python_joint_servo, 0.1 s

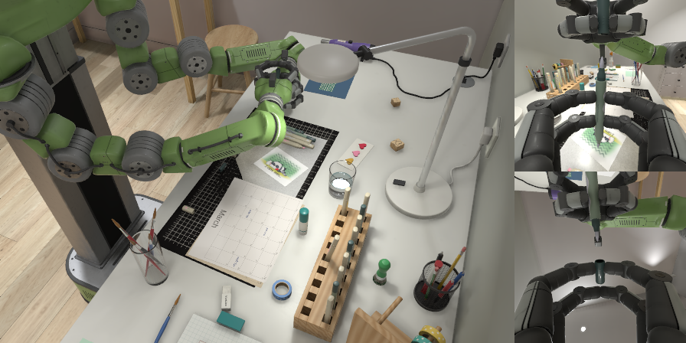R joints -23 23 52 37 117 -100 -127, 507 256 292, -27 96 -2, -96 -27 -1, 6, tips 18 -11 130, 18 11 130, -18 6 130, -18 -6 130. L joints 39 -2 86 5 148 -150 56, 515 252 176, 26 -96 -5, -96 -26 -6, 6, tips 18 11 129, 18 -11 129, -18 -11 129, -18 11 129. Torso joints 532. Base. Camera 887 -674 973, -30 61 -73, 91 41 -4
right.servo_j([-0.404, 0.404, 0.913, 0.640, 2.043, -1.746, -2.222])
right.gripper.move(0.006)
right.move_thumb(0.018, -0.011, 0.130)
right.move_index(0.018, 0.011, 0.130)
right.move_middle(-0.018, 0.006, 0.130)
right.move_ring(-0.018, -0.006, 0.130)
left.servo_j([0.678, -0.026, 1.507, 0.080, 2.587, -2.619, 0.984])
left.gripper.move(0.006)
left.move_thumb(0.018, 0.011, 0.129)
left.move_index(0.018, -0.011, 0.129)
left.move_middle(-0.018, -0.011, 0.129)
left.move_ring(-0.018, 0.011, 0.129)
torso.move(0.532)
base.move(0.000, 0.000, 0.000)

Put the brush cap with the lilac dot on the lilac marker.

right.servo_j([-0.414, 0.408, 0.900, 0.636, 2.033, -1.731, -2.240])
right.gripper.move(0.000)
right.move_thumb(0.018, 0.004, 0.120)
right.move_index(0.018, -0.012, 0.115)
right.move_middle(-0.018, -0.016, 0.113)
right.move_ring(-0.018, 0.015, 0.113)
left.servo_j([0.663, -0.072, 1.551, 0.073, 2.616, -2.590, 1.024])
left.gripper.move(0.000)
left.move_thumb(0.018, -0.001, 0.122)
left.move_index(0.018, 0.008, 0.116)
left.move_middle(-0.018, 0.009, 0.116)
left.move_ring(-0.018, -0.010, 0.115)
